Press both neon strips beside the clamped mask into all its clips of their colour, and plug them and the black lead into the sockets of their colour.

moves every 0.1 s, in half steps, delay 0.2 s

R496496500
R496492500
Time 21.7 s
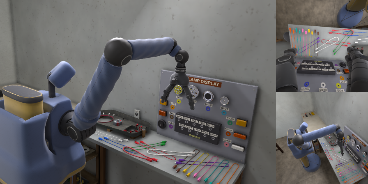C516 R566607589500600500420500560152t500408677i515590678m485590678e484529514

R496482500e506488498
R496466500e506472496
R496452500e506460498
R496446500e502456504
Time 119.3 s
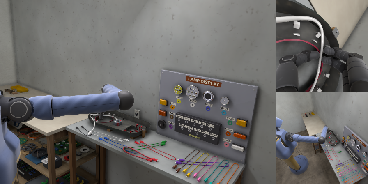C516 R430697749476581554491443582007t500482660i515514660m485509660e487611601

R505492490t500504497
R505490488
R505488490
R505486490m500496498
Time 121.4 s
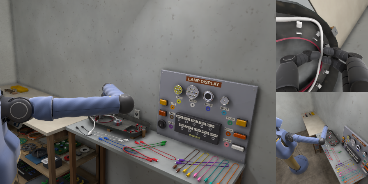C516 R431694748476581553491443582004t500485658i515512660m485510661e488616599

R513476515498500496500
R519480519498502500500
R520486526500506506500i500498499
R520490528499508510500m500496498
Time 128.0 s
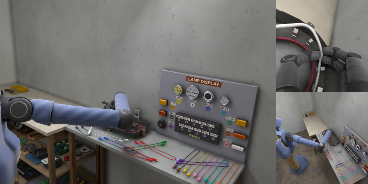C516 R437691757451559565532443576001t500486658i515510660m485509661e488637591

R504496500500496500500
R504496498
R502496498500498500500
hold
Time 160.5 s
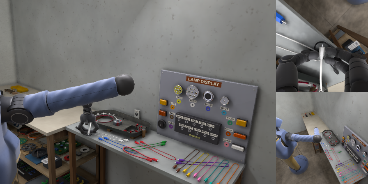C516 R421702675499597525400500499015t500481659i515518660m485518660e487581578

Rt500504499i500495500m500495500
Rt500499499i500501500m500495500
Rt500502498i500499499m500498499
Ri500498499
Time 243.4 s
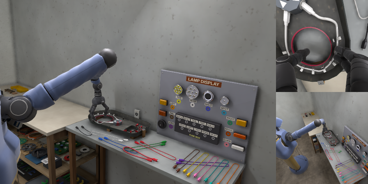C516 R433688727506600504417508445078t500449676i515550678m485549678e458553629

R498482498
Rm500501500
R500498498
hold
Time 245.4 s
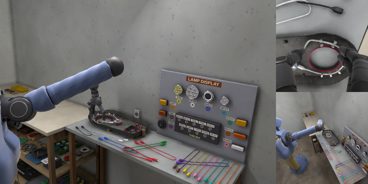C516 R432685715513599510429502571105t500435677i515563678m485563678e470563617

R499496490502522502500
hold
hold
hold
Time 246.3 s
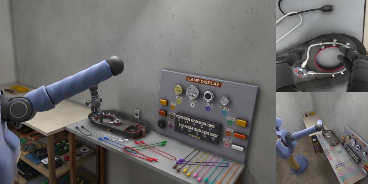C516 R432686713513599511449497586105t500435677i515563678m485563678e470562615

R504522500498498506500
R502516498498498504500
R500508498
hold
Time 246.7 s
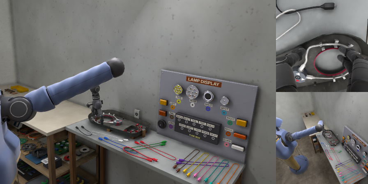C516 R433691713510599509448498586105t500435677i515563678m485563678e471565616

hold
Ri500501500
hold
R498496498500498500500t500507500i500496500m500496500
R496496500500496500500t500506500
R494498502500494500500t500504500
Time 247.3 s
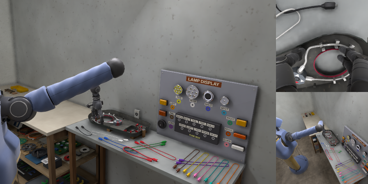C516 R433692713509599508448498585106t500435677i515564678m485563678e471565617

R490498501500492500500t500503500i500495500m500496500
R490498503500492500500
R488500503500492500500t500499500i500499500m500501500
R488500503500492500500t500512500i500491500m500492500
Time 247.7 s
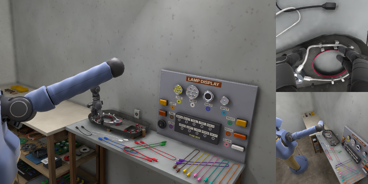C516 R432692714509599508444498583099t500438677i515561678m485559678e470565617

R490500501500492498500t500524499i500482500m500483499
Rt500531497i500478499m500478498
Rt500525497
Ri500485499m500489499
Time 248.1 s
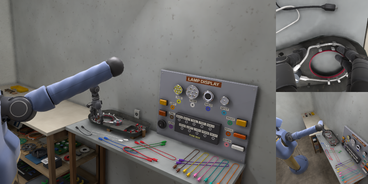C516 R431692715509599509440498580088t500443677i515555678m485552678e469564619

Rt500507499i500489498m500497498
Rt500500501i500492498m500501498
Rt500496501i500495498m500505498
Rt500496501i500496499m500506499
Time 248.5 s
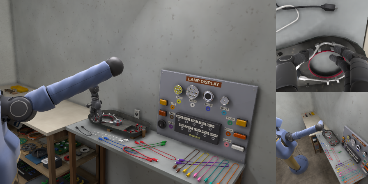C516 R430692716509599509439498579055t500462675i515546678m485535676e469564619

Rt500496500i500497499m500505500
Rt500496500i500497499
Rm500503500
Ri500498499
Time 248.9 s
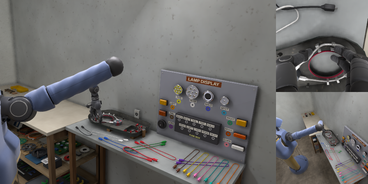C516 R430692716509599509439498580063t500458676i515546677m485540675e469564619

Rt500498500
Rt500497500i500499500m500502500
R500496496t500492501i500504501m500507502
R500496494t500487501i500509502m500513503
R502494494t500487500i500511501m500514503
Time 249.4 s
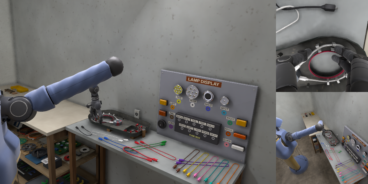C516 R430692715509599509439499580068t500455676i515547676m485543675e469564619

R502492494t500489500i500511501
R500490494t500495500i500509500
R498480494t500499500i500506500
R500470496i500502500
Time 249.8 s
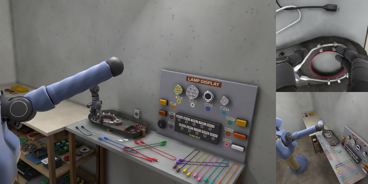C516 R431692715509599509439499579093t500441676i515556678m485557678e469564618

R500468496i500498500
R500474496
R498482498
R498492498
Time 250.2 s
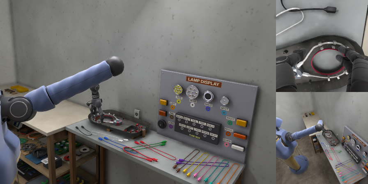C516 R432687714509599509439498579097t500440676i515561678m485558678e470562616

hold
hold
hold
R502496496500504502500t500507500i500492500m500492500
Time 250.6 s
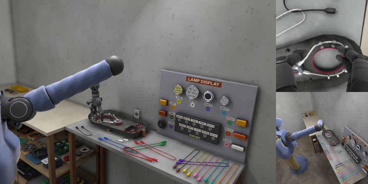C516 R432685714509599509439499579096t500440676i515559678m485558678e470562615

R508496495500508502500t500511500i500488500m500488499
R519496493500514504500i500488499m500488498
R527494492500520504500t500510495i500488492m500488491
R531494490498526504500t500511489i500488486m500486483
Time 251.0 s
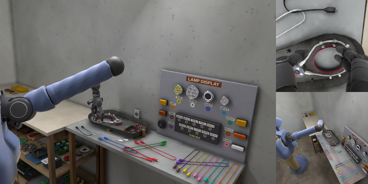C516 R433685713508599508443498582080t500448676i515551678m485550678e470562614

R533494490498530504500t500511485i500488484m500488485
R535494491498530506500t500512487i500489489m500490491e507504488
R535496489498530506500i500490495m500490497e499486488
R535494491498530504500t500505496i500490498m500494499e501494490
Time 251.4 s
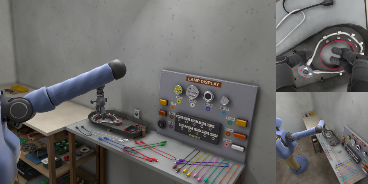C516 R440685712506600506461497592050t500461664i515535663m485533662e474566611

R535494489498528504500t500503499i500494500m500494500e507508490
R537494489498528504500t500503500i500495500m500495500e503498492
R537494491498530504500t500506500i500497500e494484498
R531494490498528502500t500503499i500499499m500499499e496492498
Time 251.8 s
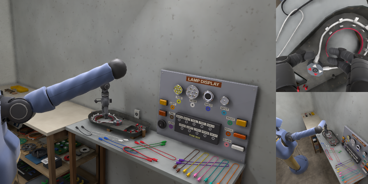C516 R448684710502600503482498598034t500469658i515525660m485526660e474565607

R527494490498524502500t500507498i500496498m500496498
R521496493498516502500t500501500i500499500m500499500
R512494495498510502500t500504499i500496499m500496499
R504496496t500501501i500501501m500501501
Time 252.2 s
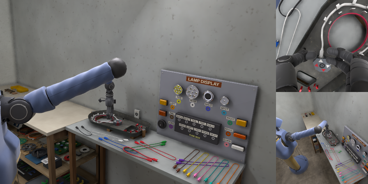C516 R455684708500600501502499600025t500475657i515522659m485522659e474563605

R500496498500502498500t500503499i500498499m500498499
Rt500500501i500501501m500502501
hold
R498498496
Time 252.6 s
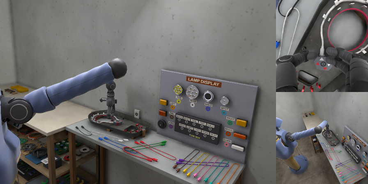C516 R457684708500600500505500600021t500477658i515521659m485520659e475564605

R498504496i500501500
R496514498
R496526500
R498532500
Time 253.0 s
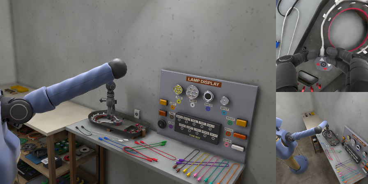C516 R457685708500600500505500600023t500476658i515522660m485522660e475564605

R498532498
R498526498
R498516498
R498510498
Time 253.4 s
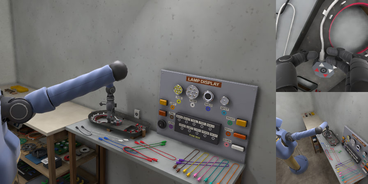C516 R457692708500600500505500600023t500476658i515522660m485522660e476568607

hold
hold
hold
Rt500505500i500495500m500495500
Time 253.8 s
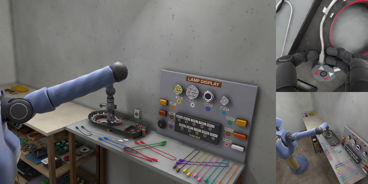C516 R456695708500600500505500600023t500476658i515522660m485522660e476569608

hold
Rt500505500m500495500
Rt500503500i500495500m500495500
Rt500503500i500495500m500495500
Rt500503500i500495500m500495500
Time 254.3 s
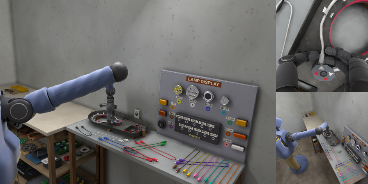C516 R457695708500600500505500600014t500481658i515518660m485518660e476569607

Rt500504500i500495500m500500499
Rt500499500i500495500m500501499
Ri500495500
Rt500501499i500499499m500498499
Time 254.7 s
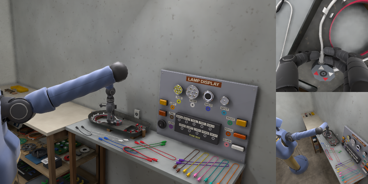C516 R456695708500600500505500600008t500483659i515512660m485515661e476569607

Rt500504498i500499498m500496499
hold
Ri500499499
Rt500504498i500498499
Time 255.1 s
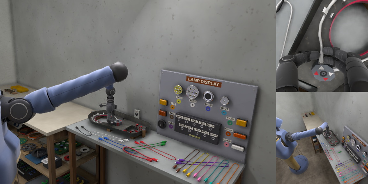C516 R456695708500600500505500600007t500483659i515510660m485515660e476569607

Rm500497499
hold
Ri500497499
Rm500496498
Rt500504498
Ri500497498
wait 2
R500496496
R504496496t500505498i500496498
R506496496m500495498
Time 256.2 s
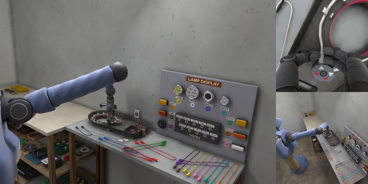C516 R457695708500600500505500600005t500485658i515511660m485514660e476569607

R508498497
R508498497
R508498497500500500500
hold
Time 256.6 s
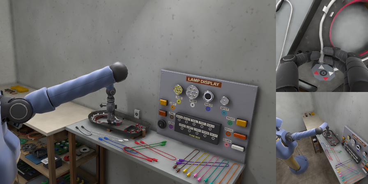C516 R457695708500600500505500600005t500485658i515511660m485514660e476570607

hold
hold
R498496498500500500500
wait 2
R500496496
R498496498
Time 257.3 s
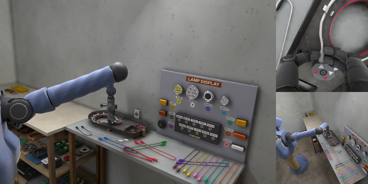C516 R458695708500600500504500600005t500485658i515511660m485514660e476570607

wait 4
R502498496t500502498i500500498m500499498
R504498494t500496500i500506499m500504499
Rt500492501i500510500m500508500
Rt500491502i500510501m500508501
Rt500494501m500508501
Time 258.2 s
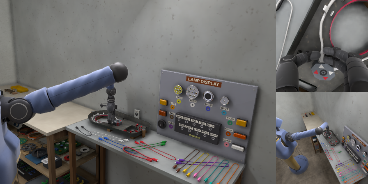C516 R458695708500600500504500600007t500484658i515512659m485515660e476570607

Ri500503500m500508501
Rt500500499m500508501
Rm500508502
hold
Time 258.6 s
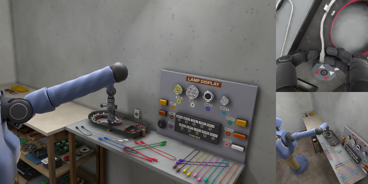C516 R458695708500600500504500600022t500476659i515522660m485519659e477570607

hold
Rm500500501
hold
R496496498m500498500
